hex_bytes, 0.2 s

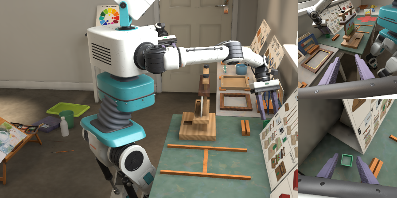R 535 725 1472, 12 88 -46, -97 0 -24, 60. L 121 559 1939, 30 50 -81, -94 0 -34, 50. Base. Camera 796, -2 38 92, 100 4 0

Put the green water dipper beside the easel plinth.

78F7FF8E080080080088D8008008008008008009BD800800800
